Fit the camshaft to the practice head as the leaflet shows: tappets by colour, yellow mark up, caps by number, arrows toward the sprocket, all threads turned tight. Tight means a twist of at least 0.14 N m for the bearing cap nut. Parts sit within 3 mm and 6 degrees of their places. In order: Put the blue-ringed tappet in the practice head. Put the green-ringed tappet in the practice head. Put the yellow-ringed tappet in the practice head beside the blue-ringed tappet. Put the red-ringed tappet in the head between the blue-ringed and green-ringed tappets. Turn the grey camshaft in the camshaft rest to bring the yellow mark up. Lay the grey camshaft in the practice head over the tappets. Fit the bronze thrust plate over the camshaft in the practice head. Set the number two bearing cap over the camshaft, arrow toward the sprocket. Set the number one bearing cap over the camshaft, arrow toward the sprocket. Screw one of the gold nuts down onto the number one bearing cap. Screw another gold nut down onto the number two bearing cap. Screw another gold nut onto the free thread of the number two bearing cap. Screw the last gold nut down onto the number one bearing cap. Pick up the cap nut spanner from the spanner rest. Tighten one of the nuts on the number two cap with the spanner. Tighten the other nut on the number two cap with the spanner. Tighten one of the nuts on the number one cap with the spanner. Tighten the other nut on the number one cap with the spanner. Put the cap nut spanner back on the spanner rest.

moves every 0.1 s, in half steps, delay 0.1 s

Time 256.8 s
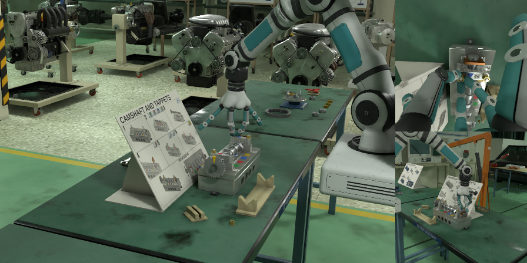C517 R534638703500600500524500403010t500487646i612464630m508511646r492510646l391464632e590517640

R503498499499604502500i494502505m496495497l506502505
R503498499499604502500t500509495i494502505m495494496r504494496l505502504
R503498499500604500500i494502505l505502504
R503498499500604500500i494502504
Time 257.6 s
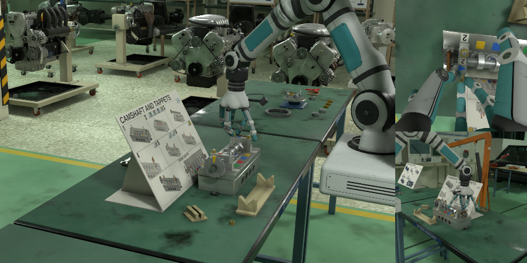C517 R534638703500600500404500473010t500488646i597469641m508511646r493510646l400468640e590517640

R501498498500606500500i493502503m495493495
R503498499500604500500
R503496499499604502500
R501496498499604502500
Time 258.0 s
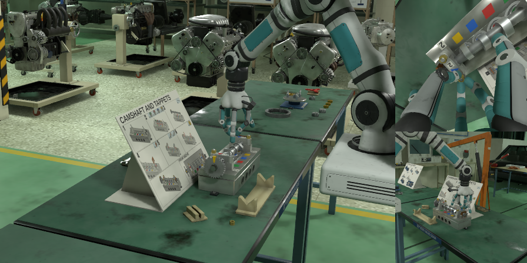C517 R534638703500600500413500549010t500488646i589471645m508511646r493510646l400468640e590517640

R501498498500604500500
R501498498500604500500
R503496499500604500500
R503496499499606502500
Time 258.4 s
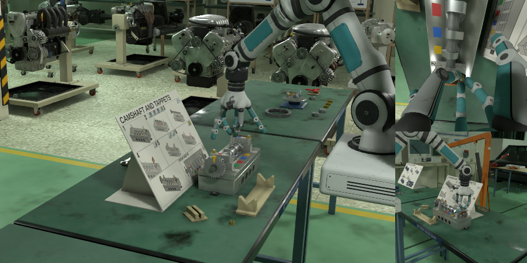C517 R534638703500600500472500596010t500488646i589471645m508511646r493511646l400468640e590517640

R501498498499606502500
R501496498500604500500
R502496501500604500500
R502498501500604500500
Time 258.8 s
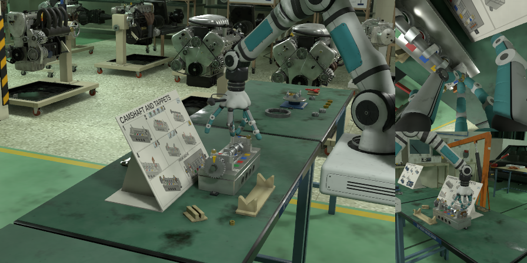C517 R534638702500600500547500588010t500488646i589471645m508511646r493511646l400468640e590517640

R503496499500604500500
R503496499500604500500
R503496499500604500500
R502496501500606500500
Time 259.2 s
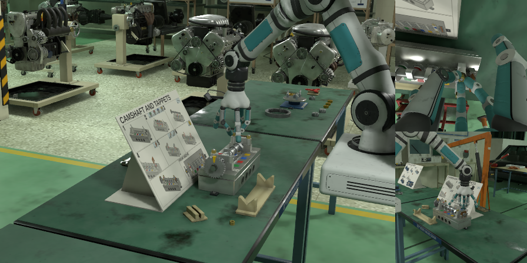C517 R534638702500600500595500530010t500488646i589471645m508511646r493510646l400468640e590517640

R502496501502606501500
R503496499502604501500
R503496499500590500500
R503498499500554500500
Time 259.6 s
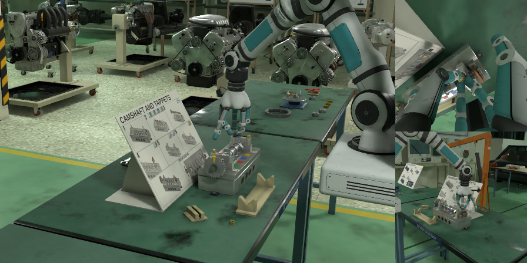C517 R534638702500600500590500455010t500488646i589471645m508511646r493510646l400468640e590517640

Rm494493495r503495497
R503496499
hold
Rt500506496m497495497r502497498
R503498499500498500500t500501499m499499499r501499499
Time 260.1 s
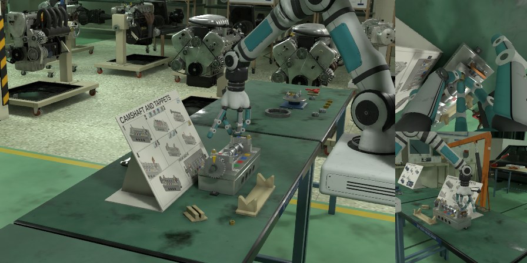C517 R534638703500600500582500442009t500488646i589471645m507511646r492510646l400468640e590517640

R503498499500492500500t500499500m501500500r500501500
R502498501500478500500m501501500
R502498501500460500500r499501500
R503498499500430500500t500499500m501501500r499501500
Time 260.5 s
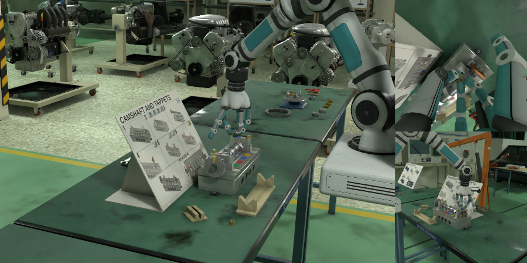C517 R534638703500600500586500449012t500486647i589471645m508512646r492511646l400468640e590517640

R503498499500406500500t500497500i503499499m501502500r499502500l498499499
R501498498500398500500
R500498500500398500500m500501500
R502498501500396500500i510497495l494498496
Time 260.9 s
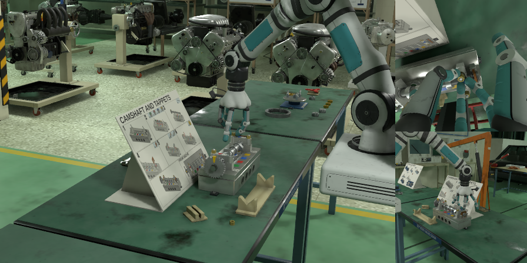C517 R534638703500600500600500508017t500483647i591470644m509513646r491512646l400468640e590517640

R503498499500396500500i515495491m501500500l495499496
R503498499500396500500i515495490r500501500l491497492
R501498498500396500500i511496492l492497494
R502498501500396500500i508498493l493497494
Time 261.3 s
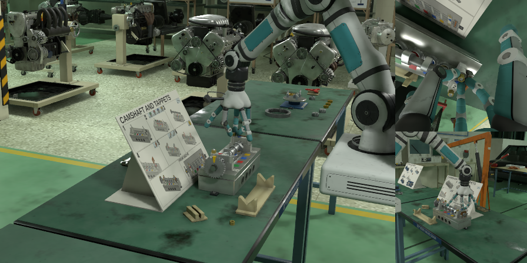C517 R534638703500600500566500575018t500483647i604466637m510514646r490513646l395466636e590517640

R502500501500396500500
R503498499500396500500i503499497l498500498
R501498498500396500500i502499498l499500499
R501498498500396500500l499500499
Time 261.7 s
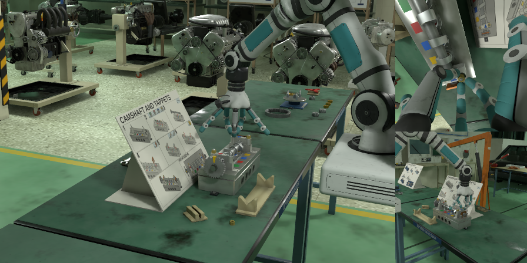C517 R534638703500600500494500600018t500483647i611464630m510514646r490514646l388463630e590517640

R502498501500396500500l498499498
R502498501500398500500l497499497
R503498499500398500500l498499498
R501500498500396500500
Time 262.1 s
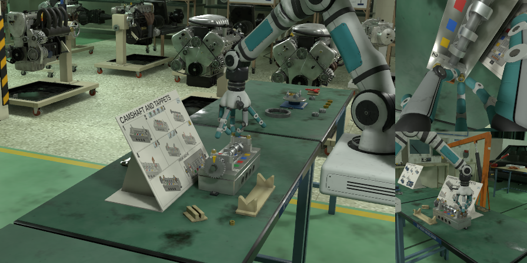C517 R534638703500600500427500568018t500483647i612463629m510514646r490514646l388464630e590517640

R501498498500396500500
R503498499500396500500
R503498499502396501500
R503498499502396501500
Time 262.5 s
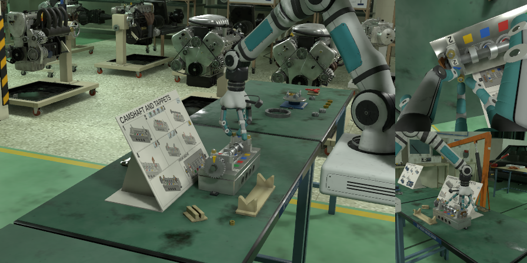C517 R534638702500600500400500497018t500483647i612463629m510514646r490514646l387463629e590517641

R500498500501396498500
R500498500501396498500
R503498499500396500500
R503498499500396500500
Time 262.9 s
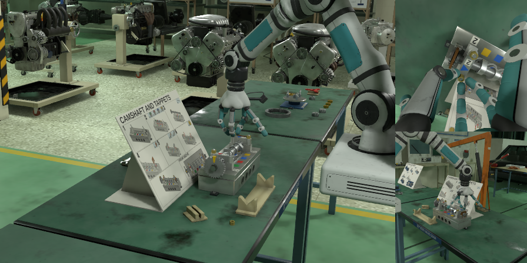C517 R534638703500600500430500428018t500483647i612463629m510514646r490514646l387463629e590517641

R503498499500398500500
R503498499500398500500
R503498499500396500500
R503498499500398500500
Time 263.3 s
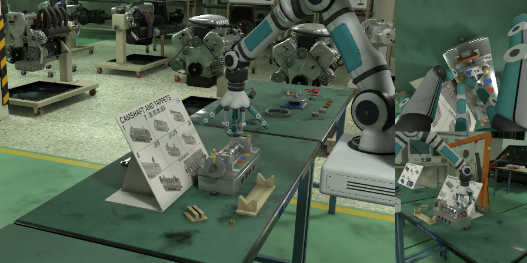C517 R534638702500600500500500400018t500483647i612463629m510514646r490514646l387463629e590517640

R500500500500430500500
hold
R503498499
R503498499499500502500
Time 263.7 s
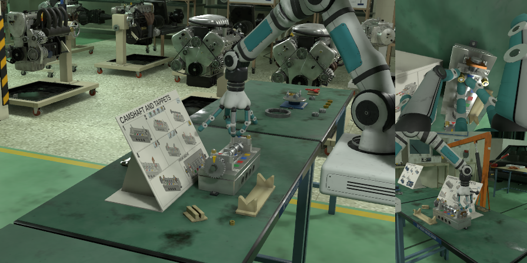C517 R534638703501600500548500412018t500483647i612463629m510514646r490514646l387463629e590517641

R503498499
hold
Rt500501500
Rt500505500m498497501r502497501
R502498501500502500500
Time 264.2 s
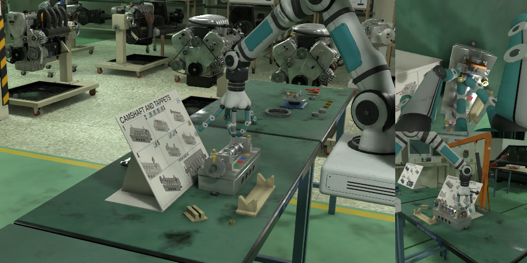C517 R534638702500600500548500412018t500483647i612463629m510514646r490514646l387463629e590517641

Rt500505500m497496500r503496500
R503498499500504500500t500500499m496495499r503495499
R501498498500512500500m496495499r501499499
R501498498500524500500t500505497i500500501m498498498r502496497
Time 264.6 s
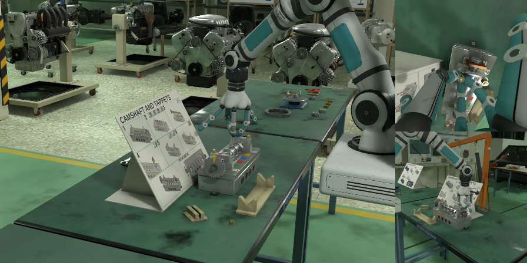C517 R534638703500600500547500412011t500486647i612463629m508511647r492511648l387463629e590517641

R500498500502552501500t500510496i496501504m496496496r504494496l503501502
R500498500502582501500t500512495i494502505m495495495r505492496l506502506
R503498499500600500500i492503507m494494495r505492495l508503507
R503498499500604500500i493502506m493493495r505491495l507502505
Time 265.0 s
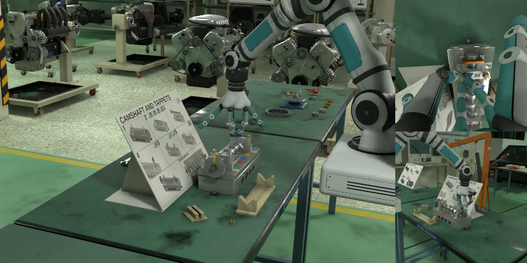C517 R534638703500600500511500401010t500488647i609464633m508510647r493511647l391464633e590517640

R501498498500604500500i496501503l506502504
R501498498500604500500i497501502l506502504
R501498498499606502500t500510494m494494495l506502504
R500498500499606502500i498501502l506502504
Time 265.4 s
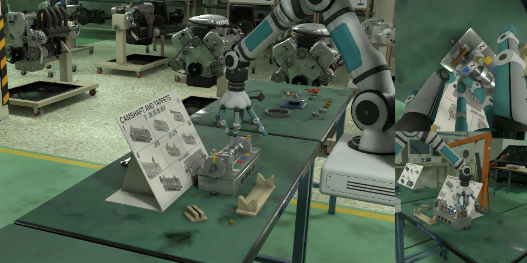C517 R534638703500600500439500421009t500488647i601467639m508509647r493511647l399467639e590517640

R502498501500604500500i497501502r504491494l506502504
R502498501500604500500i498501501
R501496498500604500500i500500499r504490494
R502496501500604500500
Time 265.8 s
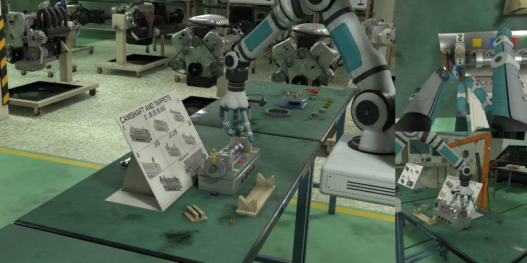C517 R534638703500600500401500487009t500488647i596469642m508510646r493511647l406469643e590517640

R502498501499604502500
R502496501499604502500
R502496501500606500500
R503498499500606500500
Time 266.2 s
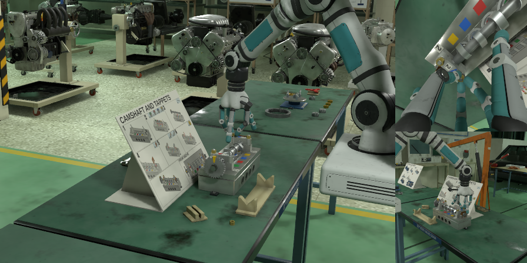C517 R534638702500600500420500560009t500488647i595469643m508510646r493511647l407470644e590517640

R503496499500604500500
R503496499500604500500
R503498499500604500500
R503496499499604502500
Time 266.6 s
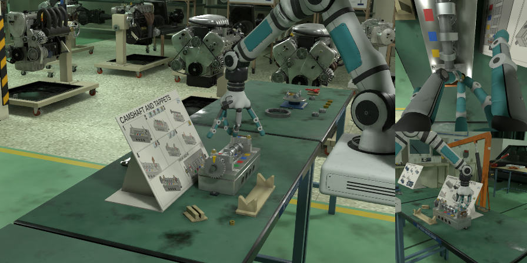C517 R534638703500600500485500599009t500488646i595469643m508510646r492511647l407470644e590517640

R503496499499604502500
R503496499500604500500
R503496499500604500500
R503496499500606500500
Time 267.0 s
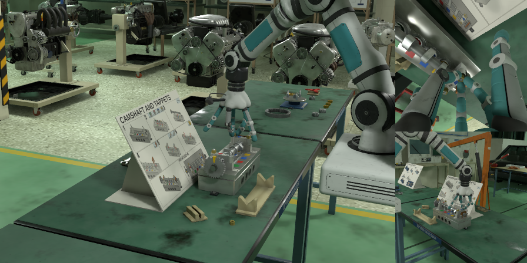C517 R534638703500600500558500581009t500488647i595469643m508510646r493511647l407470644e590517641

R503496499500606500500
R503496499500604500500m493495496l499500499
R503496499500604500500
R503496499500604500500
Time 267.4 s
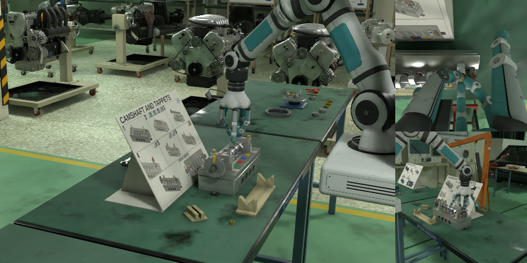C517 R534638703500600500599500517009t500488647i595469643m508510646r492511647l407470644e590517641

R503496497500604500500l502501501
R501496496500586500500
R501496498500544500500
R501496498500512500500
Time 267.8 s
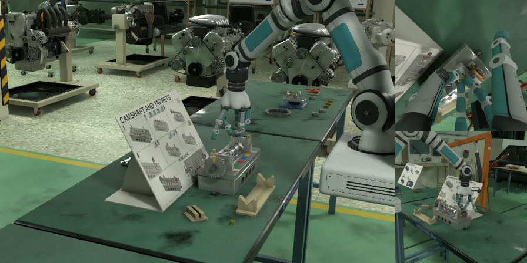C517 R534638703500600500585500447009t500488647i595469643m507510646r492511647l407470644e590517641

hold
hold
R501496498500498500500t500506497i503499498m496497497r503495497l501500500
R501498498500494500500t500501500i501500500m499500500r500499500l501500500
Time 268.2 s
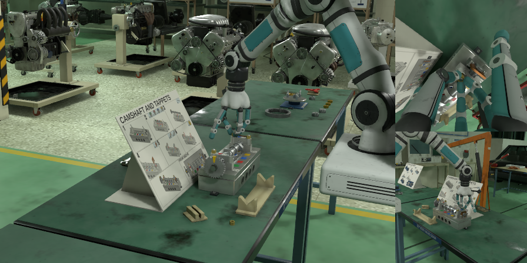C517 R534638703500600500582500443009t500488647i595469643m507510647r492511647l408470644e590517641

R501498498500482500500t500499500m500501500r499500500l499500500
R501498496500464500500m500501500r499500500l499500500
R503498497500436500500t500499499m501501499r499501499
R503498499500410500500t500499499i499500500
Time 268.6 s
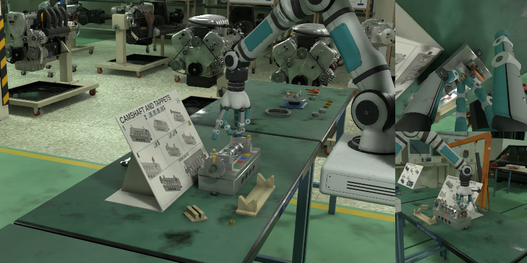C517 R534638703500600500592500460013t500486647i595469643m508512647r491512647l408470644e590517641

R503498499500398500500t500497500i503499498m502503500r498503500l496499498
R502498501500396500500t500497499i502499499m502502500
R502498501500396500500t500498500i503499498l497499498
R503498499500396500500i508497495l491497494
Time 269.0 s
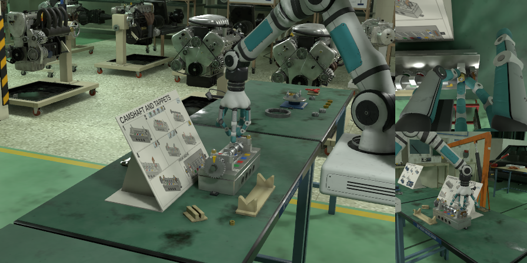C517 R534638703500600500594500533018t500483646i598468642m510514646r490514647l405470643e590517641

R503498499500396500500i510497492l490496493
R501498498500396500500i509497493l489496492
R500498500500398500500i511496491l490496492
R502498501500398500500i510497492l492497493
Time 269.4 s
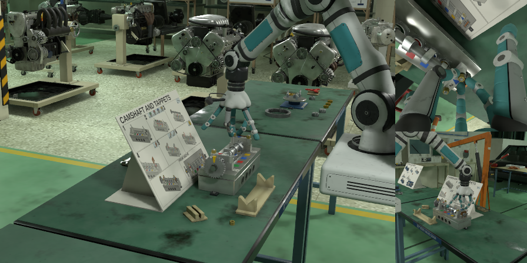C517 R534638702500600500545500589019t500483647i603467638m510514646r489515647l394466635e590517640

R502498501500396500500
R503498499500396500500
R503498499500396500500i502499498l497499497
R503498499500396500500
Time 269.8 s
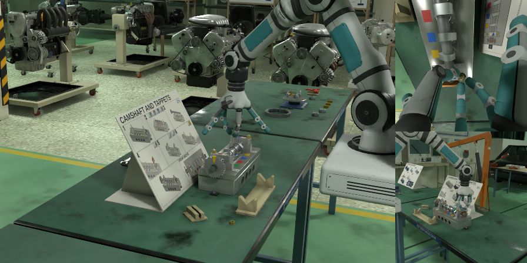C517 R534638703500600500470500595019t500483647i612464630m510514646r489515647l390464632e590517640

R500498500500396500500
R500498500500396500500
R501500498500396500500
R503500499500396500500
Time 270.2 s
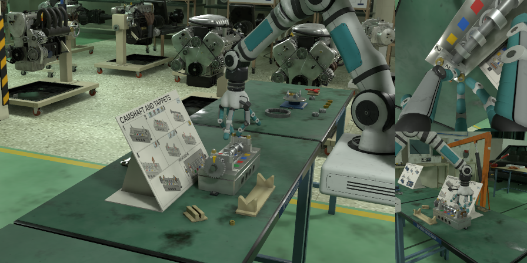C517 R534638703500600500412500547019t500483647i613463629m510514646r489515647l388463630e590517640

R503498499500396500500
R503498499500398500500
R503498499500398500500
R502498501500396500500
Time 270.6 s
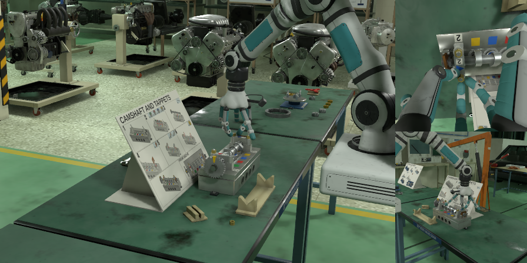C517 R534638702500600500404500473019t500483647i613463629m510514646r489515647l388463630e590517640

R500498500500396500500
R501498498502396501500
R503498499502396501500
R503498499500396500500
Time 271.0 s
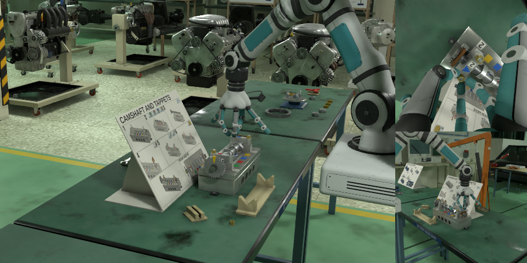C517 R534638703500600500450500413019t500483647i613463629m510514646r489515647l388463630e590517641

R503498499500396500500
R501498498500396500500
R503498499500398500500
R502498501500424500500
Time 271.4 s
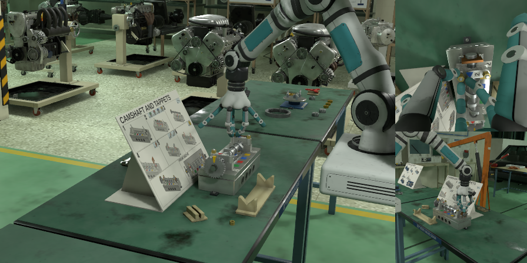C517 R534638702500600500525500403019t500483647i613463629m510514646r489515647l388463630e590517640

R502498501502464501500
hold
R503498499500500500500
hold
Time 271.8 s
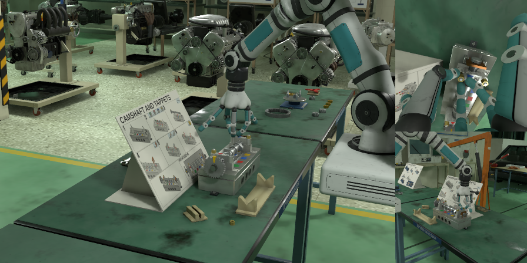C517 R534638703500600500549500413019t500483647i613463629m510514646r489515647l388463630e590517640

Rr501499500l499500499
Rt500504500m498497500r503496500
R501498498500502500500t500505500m497496500
Rt500505500r504495499
R501500498500502500500t500505500m497496500r504495499
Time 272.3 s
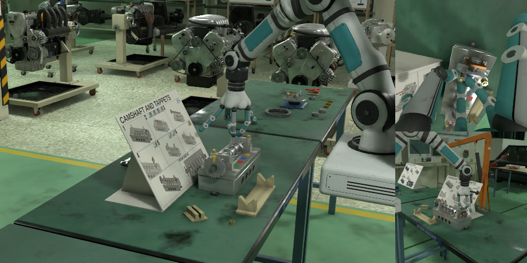C517 R534638703500600500548500412014t500485647i613463629m509512647r491512647l389464631e590517640

R503500499500510500500t500501499m499499499r501499499
R503500499500520500500t500505497i499500501m497496497r502497497l499500499
R502500501500546500500t500509494i496501503m495494495r504494495l502501502
R502498501500578500500t500511494i494502506m495493495r505493495l505502504
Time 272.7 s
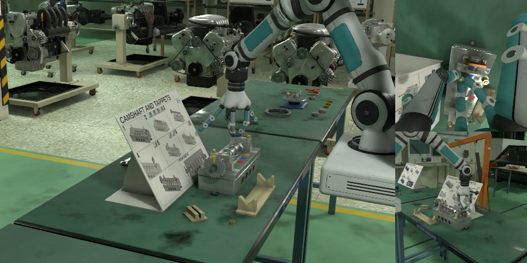C517 R534638702500600500541500409011t500486647i613463629m508511647r492510647l389464631e590517640

R503498499500598500500i494502505m495493495l507502505
R503498499500604500500i494502505l506502505
R503496499500604500500i494502505l506502504
R503496499500604500500i494502505l506502504
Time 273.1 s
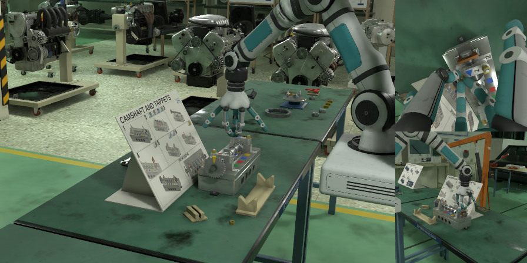C517 R534638703500600500477500403009t500488646i606465635m508511646r493510646l396466637e590517641

R503498499500604500500i494502504
R503498499500606500500i497501502l506502504
R503496499500606500500
R503496499500604500500i497501502m495492495l505501503
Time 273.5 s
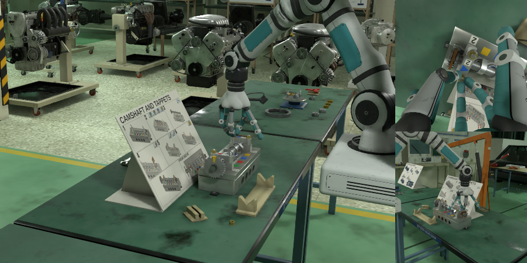C517 R534638703500600500415500447009t500488646i599468640m508511646r493510646l402469641e590517641

R501496498500604500500
R501496498500604500500
R501496498500604500500
R501496498502604501500
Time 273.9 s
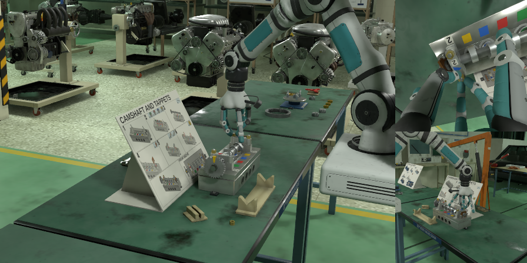C517 R534638703500600500402500522009t500488646i597468642m508511646r493510646l407469644e590517641

R501496498502604501500
R501496498499606502500
R501496498499606502500
R501496498500604500500
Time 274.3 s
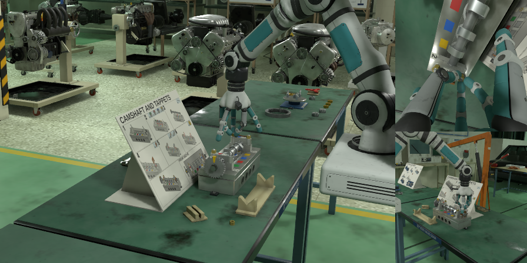C517 R534638703500600500446500584009t500488646i596468642m508511646r493510646l407469644e590517641

R501496498500604500500
R501496498500604500500
R503496499500604500500
R500496500500604500500
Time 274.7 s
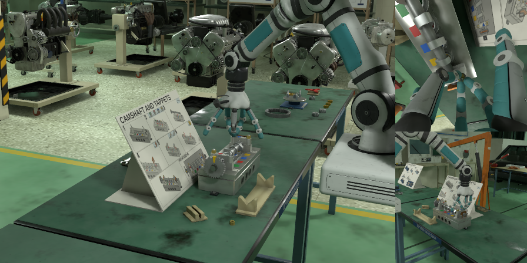C517 R534638703500600500520500598009t500488646i596469642m508511646r493510646l407469644e590517641

R500496500501606503500
R503496499502606501500
R503496499500604500500
R500496500500604500500m495492495r504494496
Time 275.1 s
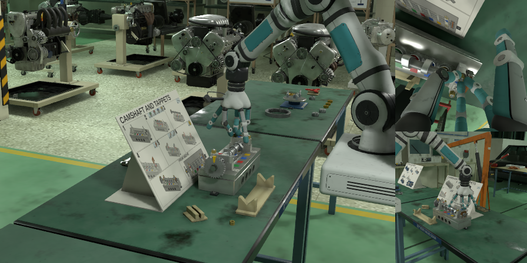C517 R534638702500600500583500556009t500488646i596469642m508511646r493510646l407469644e590517640

R502496501500604500500
R502496501500604500500
R502496501502604501500
R503496499502592501500
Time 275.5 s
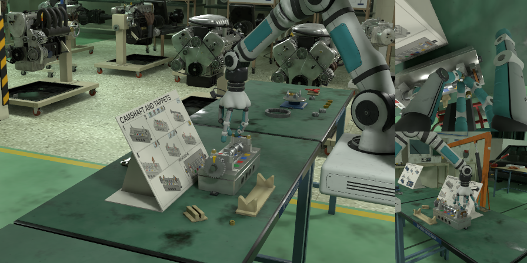C517 R534638703500600500598500482009t500488646i596469642m508511646r493510646l407469644e590517641

R503496499500554500500
hold
R502496501500502500500
hold
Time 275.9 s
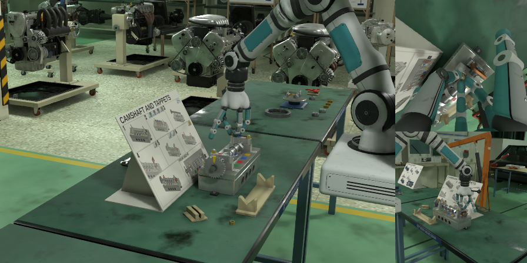C517 R534638703500600500582500442009t500488647i596469642m508511646r493510646l407469644e590517641

Rt500506496m497494497r502496498
R503498499500498500500t500502499m499499499r501499499
R503498499500492500500t500499500m500501500r500501500
R503498499500478500500m501501500r500501500
R503498499500458500500t500499500r499501500
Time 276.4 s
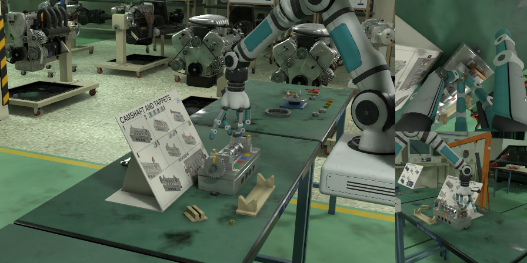C517 R534638703500600500584500446012t500486647i596469642m508512647r492511646l407469644e590517641

R503498499500430500500m501501500
R502498501500408500500t500497500m502502500r498502500
R502498501500398500500
R503498499500396500500m501501500
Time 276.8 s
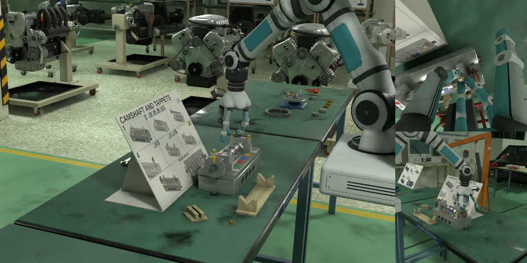C517 R534638703500600500600500498016t500484647i596469642m510513647r491512646l407469644e590517641

R501498498500396500500i507498495l491497494
R501498498499396502500i512496491r500501500l486496490
R503500499500396500500i512496490l485495489
R502500501500398500500i509497492l488496491
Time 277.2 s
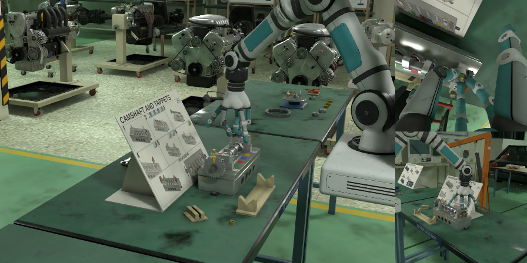C517 R534638702500600500573500569018t500483647i604466637m510514647r490514647l398467638e590517640

R500498500500398500500i506498494
R502498501500396500500i505499496l496499496
R503498499500396500500i502499498
R503498499500396500500i501500499
